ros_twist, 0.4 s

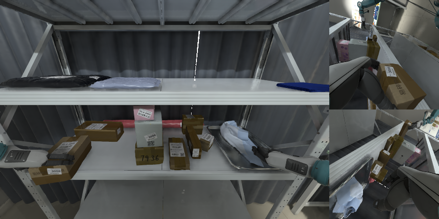R 486 -399 112, 93 -25 -26, 26 97 0, 32, tips 15 14 125, 15 79 125, 7 43 74. L 451 433 74, 57 11 -81, -19 98 1, 96, tips 14 23 117, 21 -113 119, 4 -111 121. Base. Head 0 22. Camera 138 -1 425, 93 0 -37, 0 -100 0

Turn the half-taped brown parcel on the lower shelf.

right_twist: {linear: {x: 0.000, y: 0.000, z: 0.000}, angular: {x: 0.00, y: 0.00, z: 0.00}}
right_gripper: {position: 0.032}
right_thumb: {thumb_x: 0.000, thumb_y: 0.000, thumb_z: 0.000}
right_index: {index_x: 0.000, index_y: 0.000, index_z: 0.000}
right_middle: {middle_x: 0.000, middle_y: 0.000, middle_z: 0.000}
left_twist: {linear: {x: -0.022, y: 0.044, z: -0.002}, angular: {x: 0.00, y: 0.00, z: -0.40}}
left_gripper: {position: 0.096}
left_thumb: {thumb_x: 0.000, thumb_y: 0.000, thumb_z: 0.000}
left_index: {index_x: -0.001, index_y: -0.003, index_z: 0.001}
left_middle: {middle_x: 0.000, middle_y: 0.000, middle_z: 0.000}
cmd_vel: {linear: {x: 0.000, y: 0.000}, angular: {z: 0.000}}
head: {pan: 0.00, tilt: 0.00}
